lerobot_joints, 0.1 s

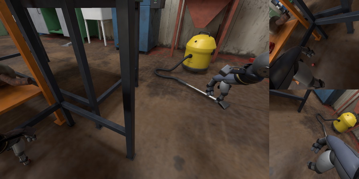R joints 129 71 -118 110 83 -64 38, 537 -344 421, 1 0 -100, 100 4 1, 32, tips 15 23 124, 24 71 126, 6 71 125, -10 41 66, -22 40 59. L joints 90 101 -97 139 49 -72 72, 378 411 283, -1 1 -100, -90 -44 1, 87, tips 15 2 124, 24 -98 125, 6 -100 125, -10 -40 66, -21 -39 60. Torso joints 10. Base. Head 0 35. Camera 138 0 739, 82 0 -57, 0 -100 0
{"right_j1.pos": 129.2, "right_j2.pos": 71.1, "right_j3.pos": -117.6, "right_j4.pos": 109.9, "right_j5.pos": 82.5, "right_j6.pos": -64.5, "right_j7.pos": 38.2, "right_grip.pos": 34, "right_thumb_x.pos": 15.4, "right_thumb_y.pos": 23.3, "right_thumb_z.pos": 124.4, "right_index_x.pos": 23.8, "right_index_y.pos": 70.7, "right_index_z.pos": 125.5, "right_middle_x.pos": 6.3, "right_middle_y.pos": 70.7, "right_middle_z.pos": 124.9, "right_ring_x.pos": -9.8, "right_ring_y.pos": 40.7, "right_ring_z.pos": 65.6, "right_little_x.pos": -21.6, "right_little_y.pos": 39.5, "right_little_z.pos": 59.5, "left_j1.pos": 89.6, "left_j2.pos": 101.0, "left_j3.pos": -97.2, "left_j4.pos": 139.1, "left_j5.pos": 49.5, "left_j6.pos": -71.6, "left_j7.pos": 71.6, "left_grip.pos": 90, "left_thumb_x.pos": 15.3, "left_thumb_y.pos": 2.3, "left_thumb_z.pos": 124.5, "left_index_x.pos": 23.5, "left_index_y.pos": -98.3, "left_index_z.pos": 125.3, "left_middle_x.pos": 6.2, "left_middle_y.pos": -100.1, "left_middle_z.pos": 125.2, "left_ring_x.pos": -10.0, "left_ring_y.pos": -40.2, "left_ring_z.pos": 66.3, "left_little_x.pos": -21.4, "left_little_y.pos": -39.2, "left_little_z.pos": 59.6, "t1.pos": 10.5, "forward.pos": 0.0, "left.pos": 0.0, "turn_left.pos": 0.0, "pan.pos": 0.0, "tilt.pos": 35.1}

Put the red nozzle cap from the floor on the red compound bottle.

{"right_j1.pos": 129.2, "right_j2.pos": 71.1, "right_j3.pos": -117.6, "right_j4.pos": 109.9, "right_j5.pos": 82.5, "right_j6.pos": -64.5, "right_j7.pos": 38.2, "right_grip.pos": 34, "right_thumb_x.pos": 15.5, "right_thumb_y.pos": 24.0, "right_thumb_z.pos": 124.5, "right_index_x.pos": 23.7, "right_index_y.pos": 70.7, "right_index_z.pos": 125.5, "right_middle_x.pos": 6.3, "right_middle_y.pos": 70.7, "right_middle_z.pos": 124.9, "right_ring_x.pos": -9.8, "right_ring_y.pos": 40.7, "right_ring_z.pos": 65.6, "right_little_x.pos": -21.6, "right_little_y.pos": 39.6, "right_little_z.pos": 59.3, "left_j1.pos": 86.8, "left_j2.pos": 101.3, "left_j3.pos": -100.1, "left_j4.pos": 136.6, "left_j5.pos": 45.3, "left_j6.pos": -66.6, "left_j7.pos": 72.3, "left_grip.pos": 68, "left_thumb_x.pos": 15.3, "left_thumb_y.pos": -9.8, "left_thumb_z.pos": 124.3, "left_index_x.pos": 23.5, "left_index_y.pos": -86.0, "left_index_z.pos": 125.3, "left_middle_x.pos": 6.2, "left_middle_y.pos": -88.4, "left_middle_z.pos": 125.2, "left_ring_x.pos": -10.0, "left_ring_y.pos": -40.2, "left_ring_z.pos": 66.4, "left_little_x.pos": -21.2, "left_little_y.pos": -39.3, "left_little_z.pos": 59.6, "t1.pos": 10.4, "forward.pos": 0.0, "left.pos": 0.0, "turn_left.pos": 0.0, "pan.pos": 0.1, "tilt.pos": 35.1}
